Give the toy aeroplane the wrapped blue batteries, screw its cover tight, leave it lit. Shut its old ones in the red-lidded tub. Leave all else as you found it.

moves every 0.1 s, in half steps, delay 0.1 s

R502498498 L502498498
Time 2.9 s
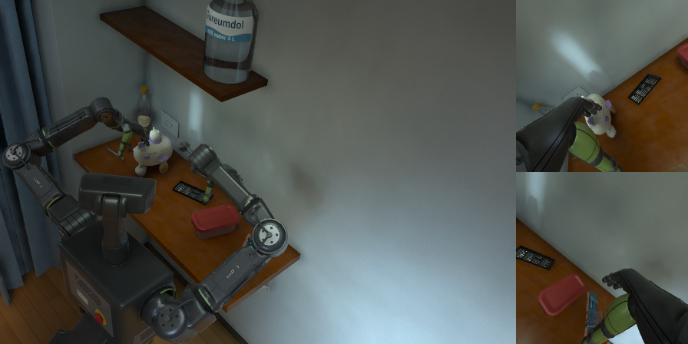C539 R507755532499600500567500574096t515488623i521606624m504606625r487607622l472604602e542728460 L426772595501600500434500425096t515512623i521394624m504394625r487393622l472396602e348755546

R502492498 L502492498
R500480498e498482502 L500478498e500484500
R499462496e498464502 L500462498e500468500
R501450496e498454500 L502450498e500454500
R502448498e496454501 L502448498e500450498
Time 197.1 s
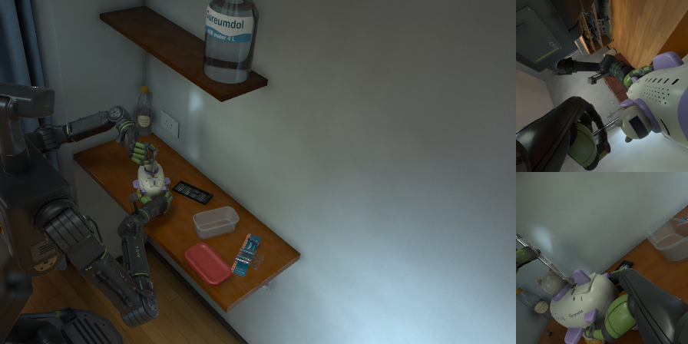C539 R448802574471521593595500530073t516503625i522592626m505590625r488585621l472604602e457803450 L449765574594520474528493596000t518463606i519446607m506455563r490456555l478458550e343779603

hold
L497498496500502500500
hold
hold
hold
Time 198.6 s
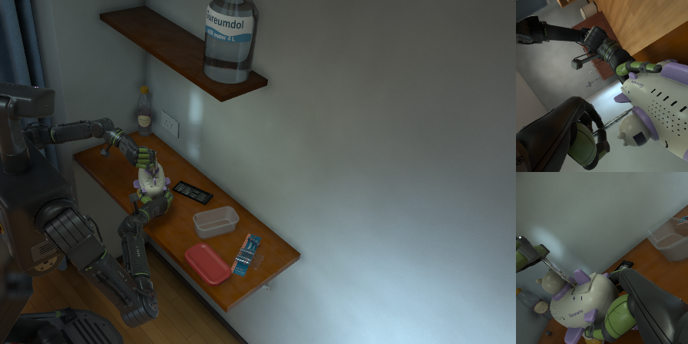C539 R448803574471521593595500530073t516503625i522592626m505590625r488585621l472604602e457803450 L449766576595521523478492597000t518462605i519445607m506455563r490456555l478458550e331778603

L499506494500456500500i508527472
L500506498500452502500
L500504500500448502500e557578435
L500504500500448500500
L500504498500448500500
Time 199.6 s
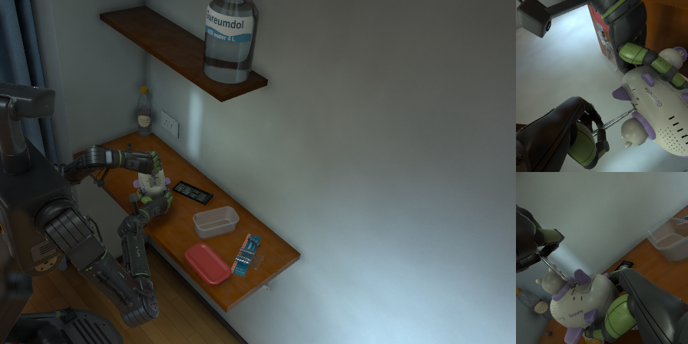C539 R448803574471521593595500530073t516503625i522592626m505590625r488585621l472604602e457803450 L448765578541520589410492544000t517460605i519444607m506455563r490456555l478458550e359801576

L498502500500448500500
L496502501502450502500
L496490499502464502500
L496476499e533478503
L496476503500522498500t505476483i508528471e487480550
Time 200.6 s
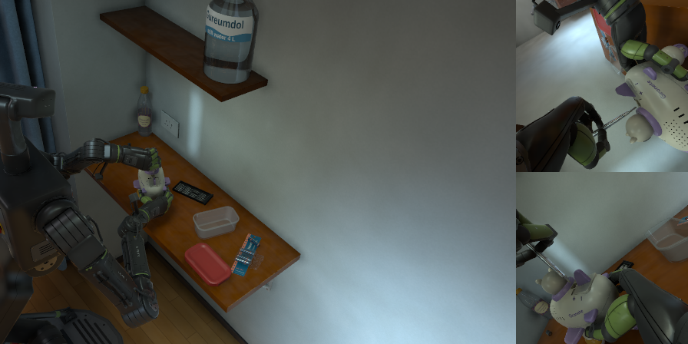C539 R448802574471521593595500530073t516503625i522592626m505590625r488585621l472604602e457803450 L449763578560520578422492562000t518460605i519444607m506455562r490456555l478458550e356796585

L498498498498568498500e403436569
L498498498498560498500
L496496501498550498500
L496496501498544498500
L498498502498542498500e483464519
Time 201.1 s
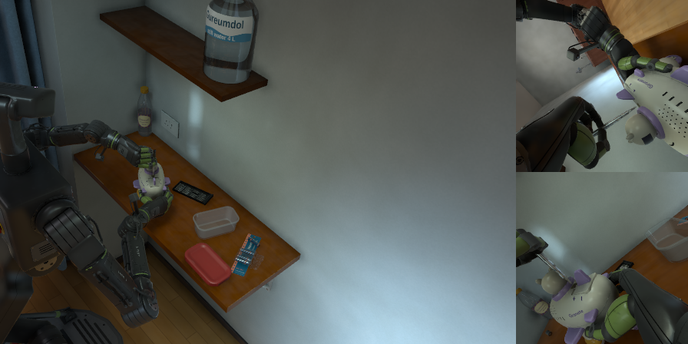C539 R448802574471521593595500530073t516503625i522592626m505590625r488585621l472604602e457803450 L449764576591521534467492594000t518460605i519444607m506455563r490456555l478458550e333779603

Rt505554487 L500498502500546498500e508504499
L498500498500554498500t504477484i508527472e532528485
L495498495498560498500t503481488i507525476m500500499r500500499
L497496494498556498500t503485492i506522480
L497500496500544498500t503482490i506524478e555510492
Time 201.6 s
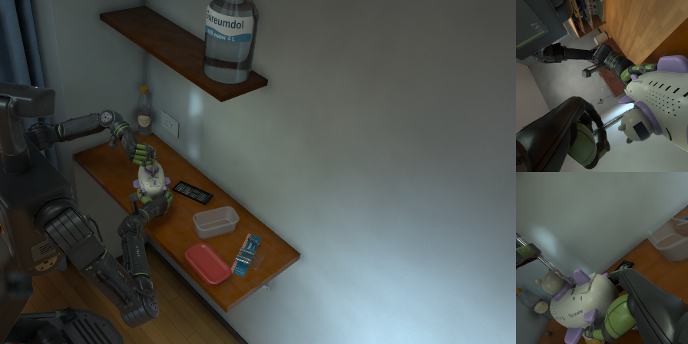C539 R448802574471521593595500530073t516503625i522592626m505590625r488585621l472604602e457803450 L449765575597521489512493599000t518461605i519444607m506455562r490456555l478458550e336778604

L497502496500532498500t504479487i507525475
L497504494500520500500
L499500496500508500500t503481490i506523478
L500498498500502500500t502486494i505520482m500499499
L498498498t501490497i504517486
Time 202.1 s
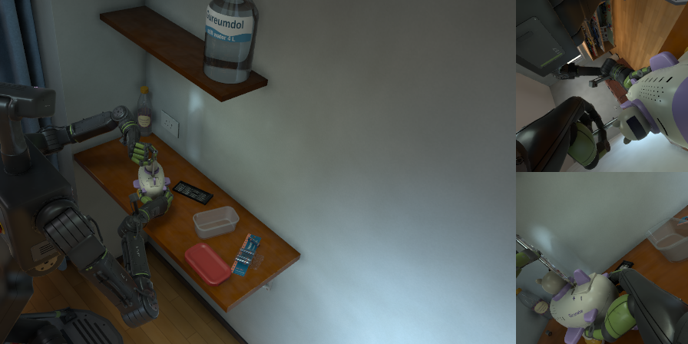C539 R448802574471521593595500530073t516503625i522592626m505590625r488585621l472604602e457803450 L449766574593520469533493594000t518461605i519445607m506455562r490456555l478458550e345780602

Lt501491497
Li504516487m500501501
L500496498500490500500
L500494498500474502500t502488495r500500501
hold
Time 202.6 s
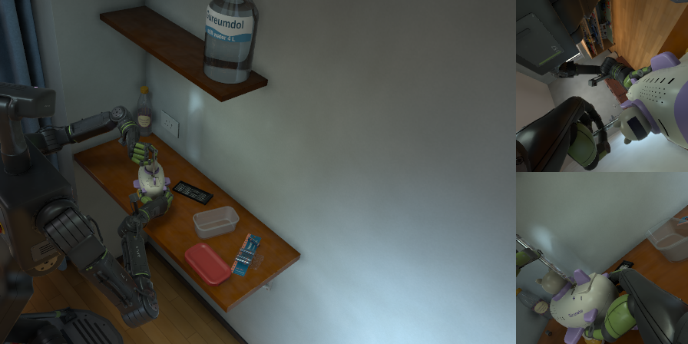C539 R448803574471521593595500530073t516503625i522592626m505590625r488585621l472604602e457803450 L449765574594520474528493596000t518463607i519446607m506455562r490456555l478458550e344780602

L495498497500506498500
L498502498500520498500
L500502500500518500500
L500500498500510500500
hold
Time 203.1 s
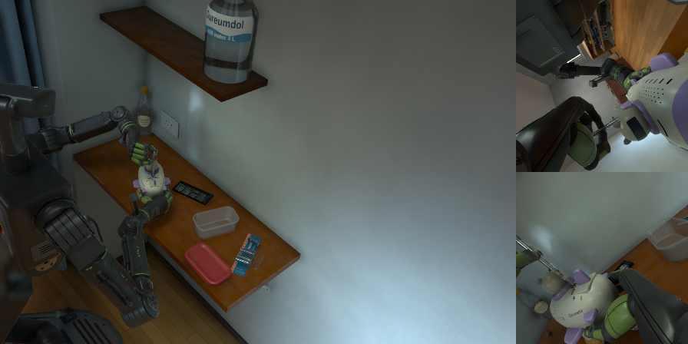C539 R448803574471521593595500530073t516503625i522592626m505590625r488585621l472604602e457803450 L448766574593520469533493594000t518463607i519446607m506455562r490456556l478458550e345780602

L497498496
hold
hold
hold
L500506498
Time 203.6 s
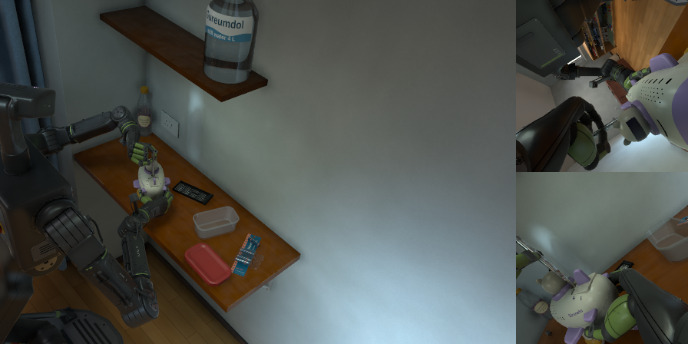C539 R448802574471521593595500530073t516503625i522592626m505590625r488585621l472604602e457803450 L448766574593520469533493594000t518463607i519446607m506455562r490456556l478458550e345780602

L500514498
hold
Lt503484492i505518485m500500501
Lt503481489i505520482
Lt504478486i506522479
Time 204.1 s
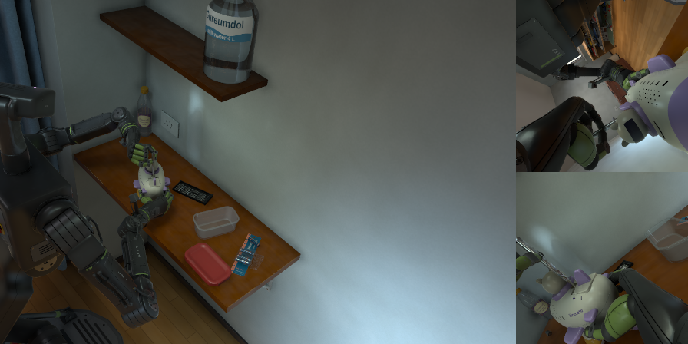C539 R448803574471521593595500530073t516503625i522592626m505590625r488585621l472604602e457803450 L448767574593519469533493594000t517463606i519446607m506455562r490456556l478458550e345781602

Lt505476484i507524476
Lt505474483i507526473
Lt506473483i508527472
L500508498502496502500
L502508498502478502500
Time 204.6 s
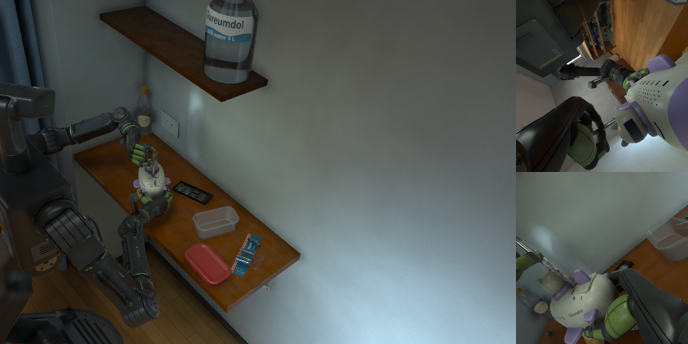C539 R448803574471521593595500530073t516503625i522592626m505590625r488585621l472604602e457803450 L448767574593520469533493594000t517461605i519445607m506455563r490456556l478458550e345781602

L502508498500456502500e446504502
L502508498500444502500
L502508498502444502500
L500508500500448502500
L500508500500454502500e473484508
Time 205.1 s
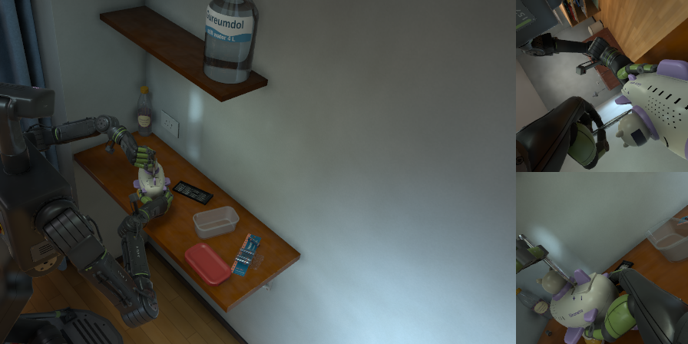C539 R448803574471521593595500530073t516503625i521592626m504590625r488585621l472604602e457803450 L450767575597521510492492599000t517460605i519444607m506455563r490456556l478458550e334780603

L500506498500464500500e486492502
L499504496
hold
hold
hold
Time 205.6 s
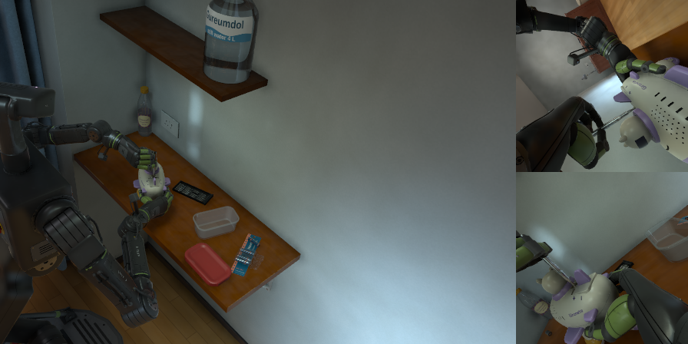C539 R448803574471521593595500530073t516503625i521592626m504590625r488585621l472604602e457803450 L450766576594520529472493596000t517460605i519444607m506455563r490456556l478458550e331778604

hold
hold
L499506496502482502500e511538478
L499506496502462502500e529572453
L500506498500452502500
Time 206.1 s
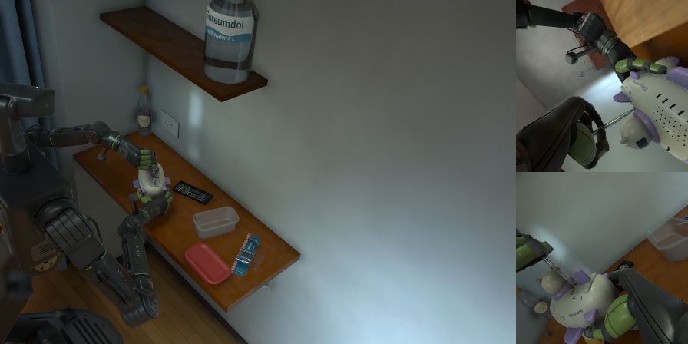C539 R448803574471521593595500530073t516503625i521592626m504590625r488585621l472604602e457803450 L449766576591520537464492593000t517460605i519444607m506455563r490456556l478458550e332780602

L500506500500446502500
L500506500500444502500t506476483i508528470e569574421
L500506500500442500500
L498506500500456500500
hold
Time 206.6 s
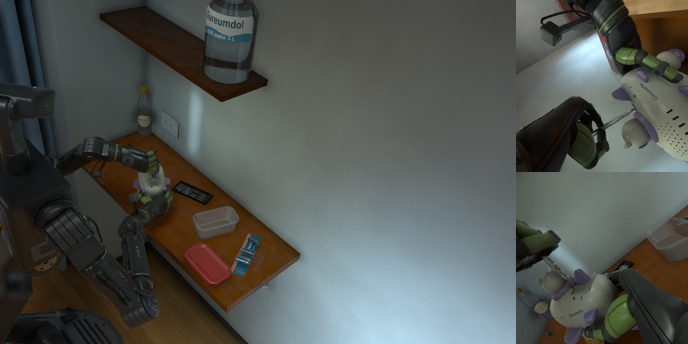C539 R448803574471521593595500530073t516503625i521592626m504590625r488585621l472604602e457803450 L449765577564520574425493566000t517460605i519444607m506455563r490456556l478458550e348799584

L496506501500494502500
hold
hold
L498506498
hold
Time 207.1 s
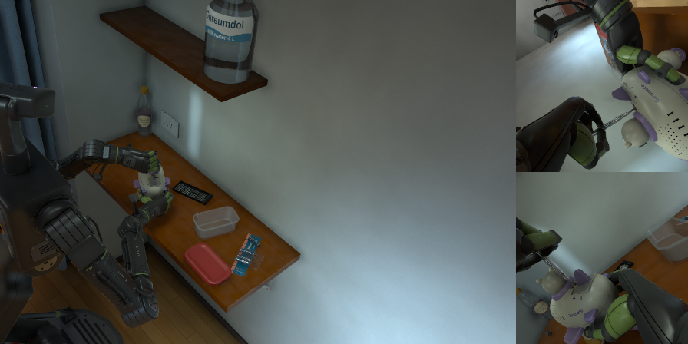C539 R448803574471521593595500530073t516503625i521592626m504590625r488585621l472604602e457803450 L449765578560520577422493562000t517460605i519444607m506455563r490456556l478458550e352801581

L498506498500488502500
L500506498500470502500
L500506498500458502500e552502472
L498504498500454502500e556484494
L498504500500454502500e559482489
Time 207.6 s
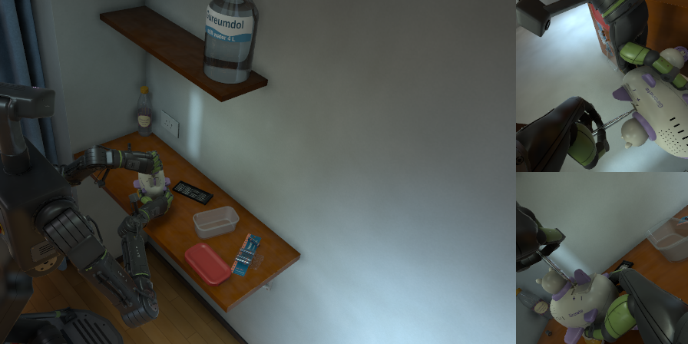C539 R448803574471521593595500530073t516503625i521592626m504590625r488585621l472604602e457803450 L448765578541520589410493544000t517460605i519444607m506455563r490456556l478458550e359802576

L498504500500454500500
L496502499500464500500
hold
hold
hold
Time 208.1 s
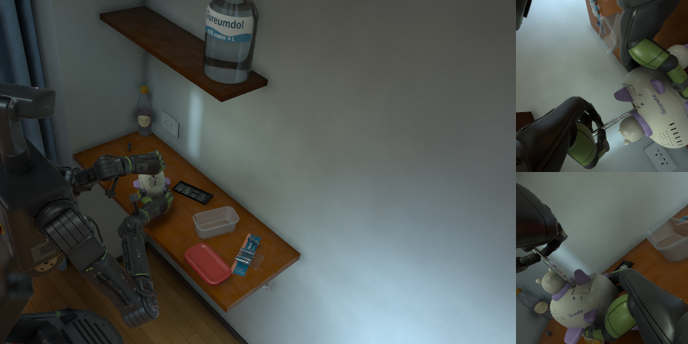C539 R448803574471521593595500530073t516503625i521592626m504590625r488585621l472604602e457803450 L447765579515521597402493517000t517460605i519444607m506455563r490456556l478458550e371799571

hold
hold
hold
hold
hold
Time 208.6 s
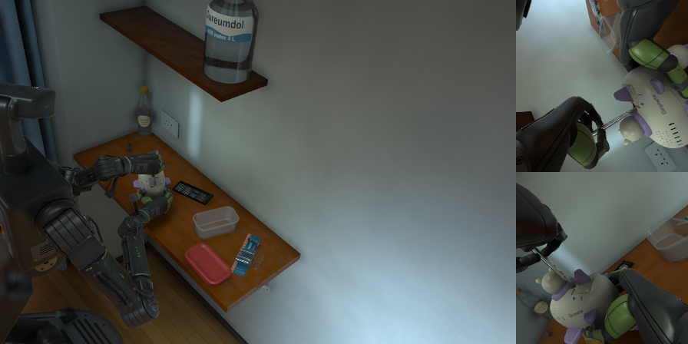C539 R448803574471521593595500530073t516503625i521592626m504590625r488585621l472604602e457803450 L447765579515521597402493517000t517460605i519444607m506455563r490456556l478458550e371799571

L498496498t505476485
L498488498
L498484498
L496484499t505479488i508526474m500500499r500500499
Lt504483492i506524478m500499498r500499498l500499499
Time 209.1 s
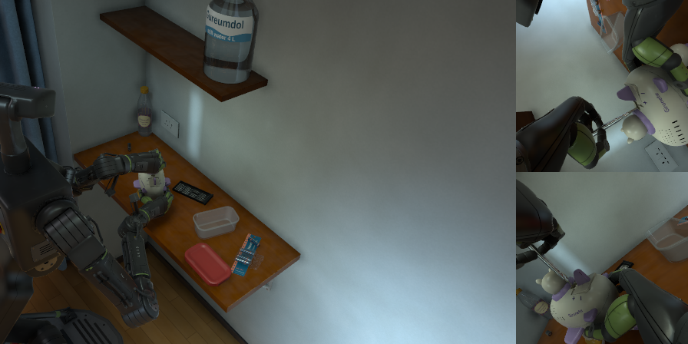C539 R448802574471521593595500530073t516503625i522592626m504590625r488585621l472604602e457803450 L447763578515521597402493517000t518460605i519444607m506455563r490456556l478458550e373798571

Lt503487495i505521482m500499497
Lt502491497i504518485m500499498
Lt502492497i504517486m500500501
Lr500501500l500501501
Lt502489495r500501501
